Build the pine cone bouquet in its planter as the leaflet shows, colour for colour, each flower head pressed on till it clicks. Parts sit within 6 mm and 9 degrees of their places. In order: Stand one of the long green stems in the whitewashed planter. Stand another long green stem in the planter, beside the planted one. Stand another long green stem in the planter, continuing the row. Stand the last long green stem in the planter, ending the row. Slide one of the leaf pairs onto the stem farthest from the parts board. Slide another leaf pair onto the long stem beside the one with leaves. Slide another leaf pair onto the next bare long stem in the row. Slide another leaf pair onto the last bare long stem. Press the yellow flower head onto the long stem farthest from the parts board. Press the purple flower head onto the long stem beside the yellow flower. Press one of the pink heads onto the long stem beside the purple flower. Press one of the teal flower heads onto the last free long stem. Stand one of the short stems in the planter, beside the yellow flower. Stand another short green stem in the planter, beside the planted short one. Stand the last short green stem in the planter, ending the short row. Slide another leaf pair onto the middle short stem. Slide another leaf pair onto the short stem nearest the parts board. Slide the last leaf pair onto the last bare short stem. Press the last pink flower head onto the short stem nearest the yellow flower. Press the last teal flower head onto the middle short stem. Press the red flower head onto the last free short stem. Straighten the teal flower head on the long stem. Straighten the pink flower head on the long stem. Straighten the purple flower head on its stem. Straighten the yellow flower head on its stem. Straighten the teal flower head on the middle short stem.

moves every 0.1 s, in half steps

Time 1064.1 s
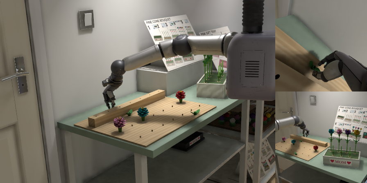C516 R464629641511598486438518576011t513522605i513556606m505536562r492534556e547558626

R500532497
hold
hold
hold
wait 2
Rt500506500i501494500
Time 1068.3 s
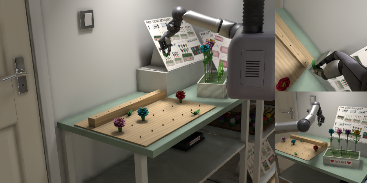C516 R533575682513599490422517561001t513529604i514548606m505538552r492536547e614551649

R619450553499484499500
R620452551499484499500
R623454551499486499500
R623456551501486499500t500509497
R625460553501488499500
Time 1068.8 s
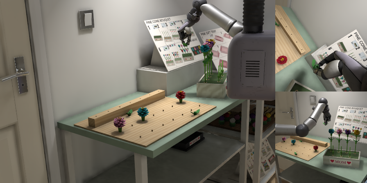C516 R561565695514599491416517551001t514530604i514548606m505538552r492537547e622557647

R626464551501488499500
R627470550500490497500
R627478550500490497500
R629484551501490499500
R629498551501492499500
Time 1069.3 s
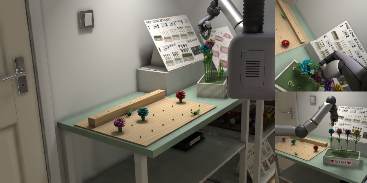C516 R588560707515599493412516544001t514530604i514548606m505538552r492537547e624557647

R626514551501492499500
R613542548500494497500
R597570544500494497500
R567596539
R540612530503496497500
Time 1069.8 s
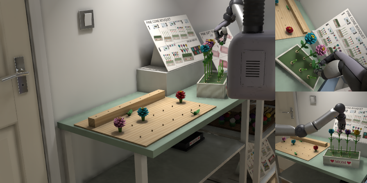C516 R609572717515599493410517540001t514530604i514548606m505538552r492537547e624557647

R511610521501496499500
R495598514501496499500
R488574508
R488554505
R490530502
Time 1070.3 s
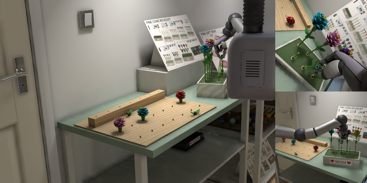C516 R608590720516598494409518538001t514530604i514548606m505538552r492537547e627563645

hold
R497502497
hold
hold
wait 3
R497498497t501508498i501490496
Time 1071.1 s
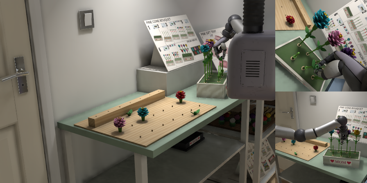C516 R608591720516598494409517539001t514530604i514548606m505538552r492537547e627563645

hold
hold
R497500497
hold
hold
hold
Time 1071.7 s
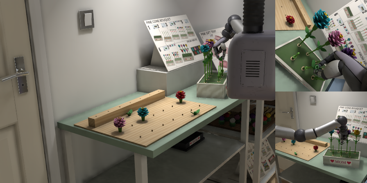C516 R608591720516598494409517539001t513529605i514547605m505538552r492537547e627563645

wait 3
R498502496503496505500
R497508495505492510500
R497512495505490510500
R498512496
R497510497
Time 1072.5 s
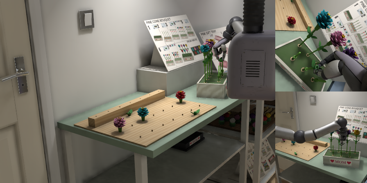C516 R607593719512599497407512535001t513529605i514547605m505538552r492537547e629565644

R497510500
R499510499
R499510499
hold
hold
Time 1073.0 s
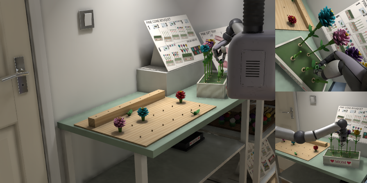C516 R607595720512599497407512534001t513529605i514547605m505538552r492537547e629566644

hold
hold
R500510497
R503522497
R503538497
R501546499
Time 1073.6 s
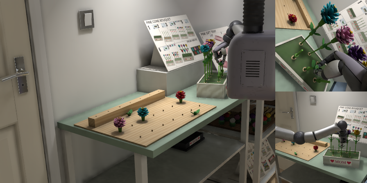C516 R608598720512599497407512535001t513529605i514547605m505538552r492537547e629567643

R499546499
R500540497
R498528496
R500518497
R499508499
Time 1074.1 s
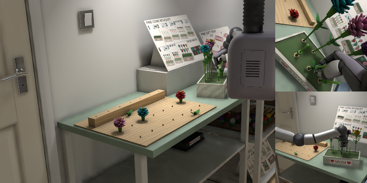C516 R608606720512599497407512534001t513529605i514547605m505538552r492537547e630570642

hold
hold
hold
Rt500507498i501494498
Rt500502499i500498499
